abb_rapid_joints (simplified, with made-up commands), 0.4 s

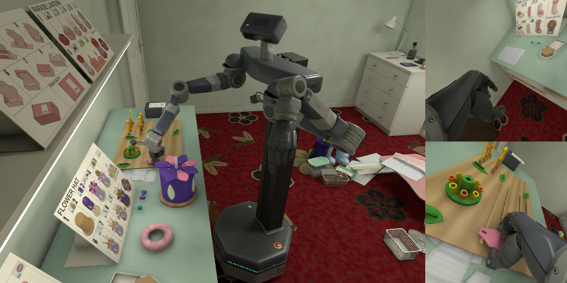R joints 2 78 -119 42 82 -93 156, 564 -174 835, 10 -4 -99, -34 -94 0, 26, tips 17 17 107, 17 74 108, 6 43 69, -10 40 61, -21 39 56. L joints 104 92 -46 106 75 -107 43, 302 520 1219, 0 0 -100, -64 -77 0, 26, tips 15 -18 125, 15 -75 126, 6 -44 74, -10 -40 66, -22 -39 60. Torso joints 617. Base. Camera 736 1095 1730, -32 -79 -53, -93 38 0
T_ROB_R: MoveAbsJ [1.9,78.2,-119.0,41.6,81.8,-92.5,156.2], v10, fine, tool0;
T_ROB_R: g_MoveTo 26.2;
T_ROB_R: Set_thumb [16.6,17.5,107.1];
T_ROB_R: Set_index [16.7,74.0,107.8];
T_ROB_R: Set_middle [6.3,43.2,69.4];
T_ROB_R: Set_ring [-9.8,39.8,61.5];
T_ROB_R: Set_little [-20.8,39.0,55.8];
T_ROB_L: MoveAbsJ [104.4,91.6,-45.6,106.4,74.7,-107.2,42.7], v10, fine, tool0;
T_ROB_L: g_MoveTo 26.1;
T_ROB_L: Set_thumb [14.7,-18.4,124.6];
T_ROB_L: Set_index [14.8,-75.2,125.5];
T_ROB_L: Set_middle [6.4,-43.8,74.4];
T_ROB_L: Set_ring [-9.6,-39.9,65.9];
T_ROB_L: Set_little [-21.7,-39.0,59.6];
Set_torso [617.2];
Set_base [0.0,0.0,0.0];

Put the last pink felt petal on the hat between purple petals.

T_ROB_R: MoveAbsJ [3.4,80.8,-119.3,46.0,81.9,-93.1,156.0], v50, fine, tool0;
T_ROB_R: g_MoveTo 11.4;
T_ROB_R: Set_thumb [15.7,21.5,106.1];
T_ROB_R: Set_index [17.0,69.2,106.6];
T_ROB_R: Set_middle [6.3,43.2,65.4];
T_ROB_R: Set_ring [-9.8,40.3,58.7];
T_ROB_R: Set_little [-20.9,39.5,53.8];
T_ROB_L: MoveAbsJ [104.4,91.8,-45.4,106.3,74.8,-107.3,42.7], v10, fine, tool0;
T_ROB_L: g_MoveTo 26.5;
T_ROB_L: Set_thumb [14.8,-18.0,124.5];
T_ROB_L: Set_index [14.7,-75.1,125.5];
T_ROB_L: Set_middle [6.4,-43.8,73.8];
T_ROB_L: Set_ring [-9.6,-39.9,65.6];
T_ROB_L: Set_little [-21.5,-39.0,59.7];
Set_torso [616.1];
